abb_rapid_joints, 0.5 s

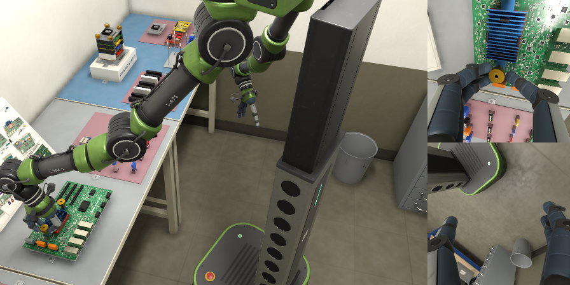R joints 35 19 32 -4 -109 -6, 293 -377 800, -26 18 -95, 83 -46 -31, 126, tips 0 -75 146, 12 74 147, -12 74 147. L joints 42 34 43 -11 -105 -21, 477 587 941, 16 6 -98, -92 -35 -18, 22, tips 0 20 146, 12 -19 147, -12 -19 147. Torso joints 835. Base. Camera -332 883 2000, 39 -60 -70, -83 -56 2
T_ROB_R: MoveAbsJ [35.2,18.9,32.1,-3.8,-109.1,-5.7], vmax, fine, tool0;
T_ROB_R: g_MoveTo 126.1;
T_ROB_R: Set_thumb [0.0,-74.9,145.6];
T_ROB_R: Set_index [11.5,73.7,146.7];
T_ROB_R: Set_middle [-11.5,73.7,146.7];
T_ROB_L: MoveAbsJ [41.6,34.0,43.3,-10.6,-105.1,-21.1], vmax, fine, tool0;
T_ROB_L: g_MoveTo 21.9;
T_ROB_L: Set_thumb [0.0,19.6,145.8];
T_ROB_L: Set_index [11.5,-19.4,146.8];
T_ROB_L: Set_middle [-11.5,-19.4,146.5];
Set_torso [834.6];
Set_base [0.0,0.0,0.0];

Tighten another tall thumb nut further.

T_ROB_R: MoveAbsJ [35.2,19.0,32.1,-3.7,-109.1,-5.7], vmax, fine, tool0;
T_ROB_R: Set_index [11.5,73.6,146.8];
T_ROB_R: Set_middle [-11.5,73.6,146.8];
T_ROB_L: MoveAbsJ [41.1,33.7,43.7,-16.4,-102.4,-33.6], vmax, fine, tool0;
T_ROB_L: g_MoveTo 0.0;
T_ROB_L: Set_thumb [0.0,2.6,139.9];
T_ROB_L: Set_index [11.5,-6.1,142.8];
T_ROB_L: Set_middle [-11.5,-7.4,142.9];
Set_base [0.0,0.2,0.0];
